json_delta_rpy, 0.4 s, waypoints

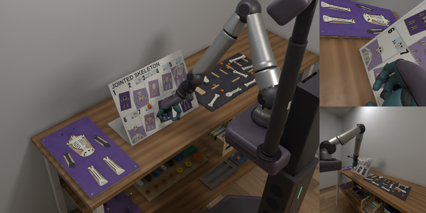R 420 206 91, -16 10 -98, 66 75 -3, 11, tips 18 29 106, 18 65 107, 7 43 74, -10 40 66, -22 39 60. Base. Camera -555 1116 1364, 56 -49 -66, -66 -75 0

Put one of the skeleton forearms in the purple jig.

{"arm": {"position": {"x": 5.2, "y": -169.3, "z": -4.0}, "rotation": {"roll": -2.5, "pitch": -1.3, "yaw": -17.0}, "thumb": {"thumb_x": 0.1, "thumb_y": 0.7, "thumb_z": 0.0}, "index": {"index_x": 0.0, "index_y": -0.8, "index_z": 0.0}, "middle": {"middle_x": 0.0, "middle_y": 0.0, "middle_z": 0.1}, "ring": {"ring_x": 0.0, "ring_y": 0.0, "ring_z": 0.1}, "little": {"little_x": 0.2, "little_y": 0.0, "little_z": 0.1}}, "base": {"forward": 0.0, "left": 0.1, "turn_left": 0.0}}
